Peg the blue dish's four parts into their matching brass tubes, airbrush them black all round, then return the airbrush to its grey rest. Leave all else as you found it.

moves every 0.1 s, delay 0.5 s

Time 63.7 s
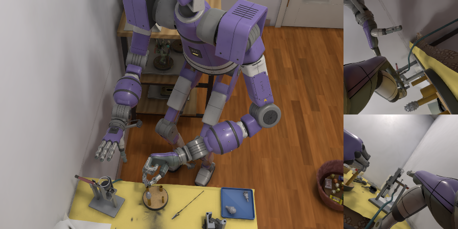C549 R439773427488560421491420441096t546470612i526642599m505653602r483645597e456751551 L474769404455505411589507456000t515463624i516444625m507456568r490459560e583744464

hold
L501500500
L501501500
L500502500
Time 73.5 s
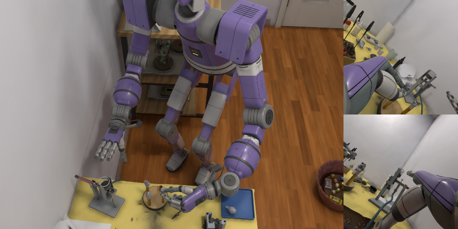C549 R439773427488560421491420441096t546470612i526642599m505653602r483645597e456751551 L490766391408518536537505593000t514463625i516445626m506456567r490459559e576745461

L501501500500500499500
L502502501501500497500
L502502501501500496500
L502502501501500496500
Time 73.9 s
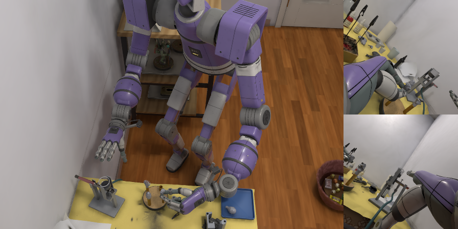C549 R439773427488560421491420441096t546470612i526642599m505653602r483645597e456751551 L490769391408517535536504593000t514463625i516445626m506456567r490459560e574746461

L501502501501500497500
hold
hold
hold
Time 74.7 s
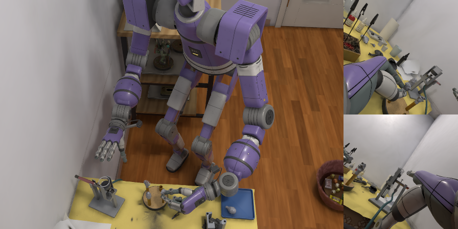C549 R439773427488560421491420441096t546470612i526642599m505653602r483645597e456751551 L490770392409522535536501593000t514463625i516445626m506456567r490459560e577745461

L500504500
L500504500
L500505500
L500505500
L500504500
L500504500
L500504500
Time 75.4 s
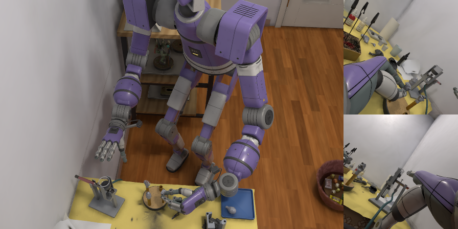C549 R439773427488560421491420441096t546470612i526642599m505653602r483645597e456751551 L490771392409522535536501593000t514463625i516445626m506456567r490459560e576745461

hold
Li501507498
L500501501t500493498i501508497
Lt501492498i502509497m500500499r500500499
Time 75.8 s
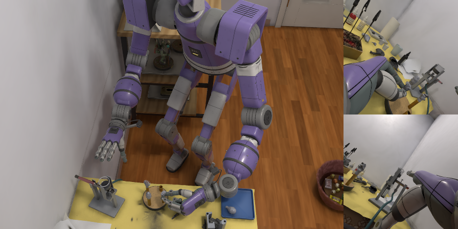C549 R439773427488560421491420441096t546470612i526642599m505653602r483645597e456751551 L490773392409522535536501593000t514463625i516445626m506456567r490459560e575745461

Lm500500498
Lt500494499i501507498m500500499
Lt500498499i500502499
Lt499501500i499500500m500500501r500500501
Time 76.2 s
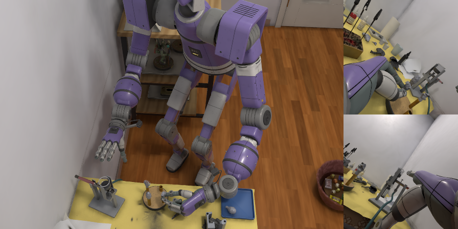C549 R439773427488560421491420441096t546470612i526642599m505653602r483645597e456751551 L490774391409522535536501593000t515463624i516444626m506456567r490459560e574745461

Lt500502500i500499500
Lt500503500i500499500m500500501
Lt500503500i500498500
Lt500506500i499494499m500500501r500500501
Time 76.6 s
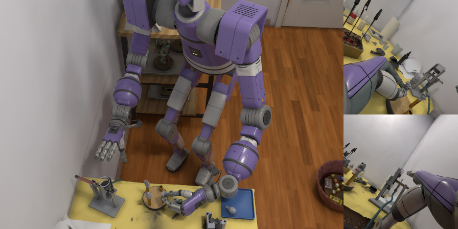C549 R439773427488560421491420441096t546470612i526642599m505653602r483645597e456751551 L490774392409522535536501593000t515462625i517444626m506456566r490459559e575745461

Lt500510500i499488499m500501503r500501503
Lt500510500i499487499m500501505r500501505
Li499492500m500500505
Lm500500502r500500503
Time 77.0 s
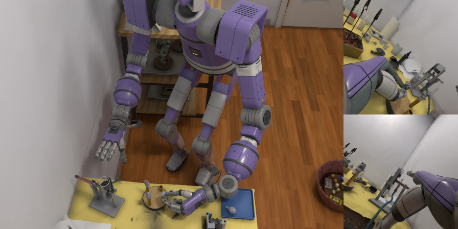C549 R439773427488560421491420441096t546470612i526642599m505653602r483645597e456751551 L490774392409522535536501593000t515464625i516442626m506456567r490459560e575745461

Lm500500502
Li500501500r500500501
L501500499
hold
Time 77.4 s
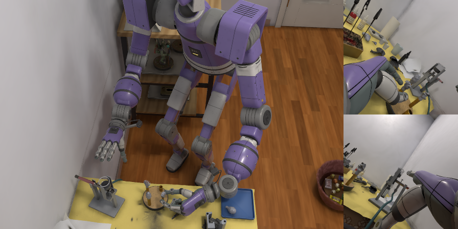C549 R439773427488560421491420441096t546470612i526642599m505653602r483645597e456751551 L490774392409522535536501593014t515473625i515432625m507457570r490459563e575745461

L502500499
L503498500
L513492501498500500500
L524487504496501500500e523495506
L535491519490502500500e531497521
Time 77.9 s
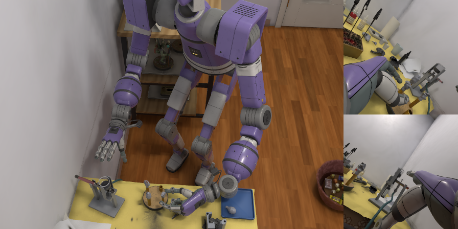C549 R439773427488560421491420441096t546470612i526642599m505653602r483645597e456751551 L490774392409522535536501593019t515476625i515429626m507457573r490460566e575745461

L541498536484503500500
L547503545480504498500
L550503544478505496500
L553504535476506493500
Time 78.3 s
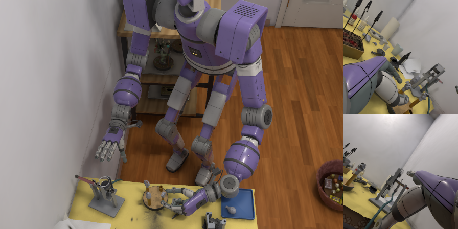C549 R439774427488560421491420441096t546470612i526642599m505653602r483645597e456751551 L493773392409523535536502593019t515477625i515429626m507457574r490460566e576745461

L553504523475507489500
L550504506476508483500
L542503491480509479500
L535502477483509476500e526475473
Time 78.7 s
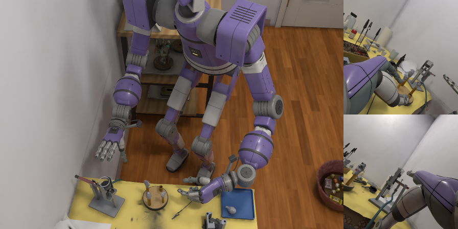C549 R439773427488560421491420441096t546470612i526642599m505653602r483645597e456751551 L509771403411531533540519590019t515477625i515429626m507457574r490460566e589744474

L530502468485509475500e523473463
L524502459488510474500
L519502453490511473500
L516502449491511473500
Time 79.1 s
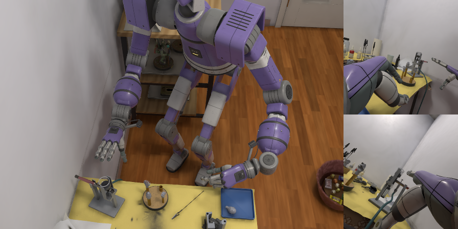C549 R439773427488560421491420441096t546470612i526642599m505653602r483645597e456751551 L530773413421555526552540576019t515477625i515429625m507457574r490460566e600739486

L514502452493510476500
L512501460494508480500
L509500471496506485500
L504500485498503492500
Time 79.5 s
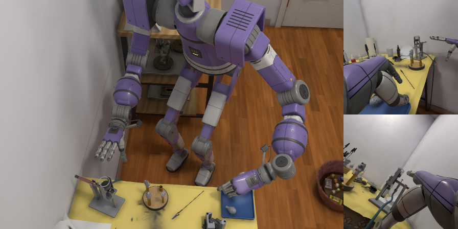C549 R439774427488560421491420441096t546470612i526642599m505653602r483645597e456751551 L544775401448583520574532559019t515477625i515429626m507457574r490460566e609729472

hold
hold
L500501501499500500500
hold
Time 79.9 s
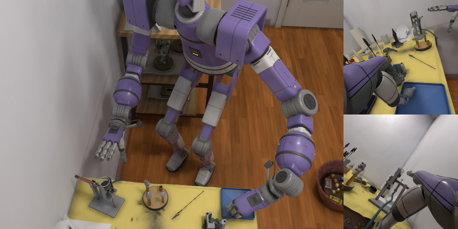C549 R439774427488560421491420441096t546470612i526642599m505653602r483645597e456751551 L551777382482597516589509545019t515477625i515429626m507457574r490460566e606720451

hold
L497503508500499500500
L494507515
L494511516500499500500
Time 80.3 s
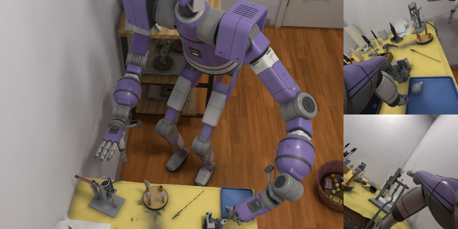C549 R439773427488560421491420441096t546470612i526642599m505653602r483645597e456751551 L553777378489598515591504542019t515477625i515429626m507457574r490460566e604719447

L495512511
L497514508
L498512505
L499508502
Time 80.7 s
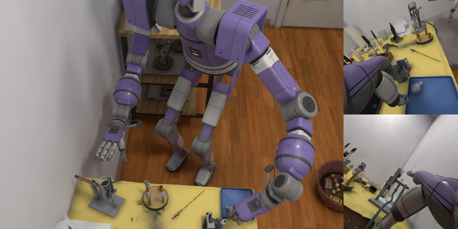C549 R439774427488560421491420441096t546470612i526642599m505653602r483645597e456751551 L553777379489598514590504543019t515477625i515429626m507457574r490460566e604719448

hold
hold
hold
Lt500494500i500506500
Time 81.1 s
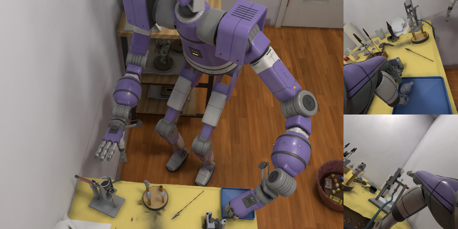C549 R439773427488560421491420441096t546470612i526642599m505653602r483645597e456751551 L550782384489598514590504543019t515477625i515429626m507457574r490460566e606721452

L500500500
Lt500494500i500506500
Lt500495500i500506500
Lt500498499i500503499
Lt501494498i501507498m500500499r500500499
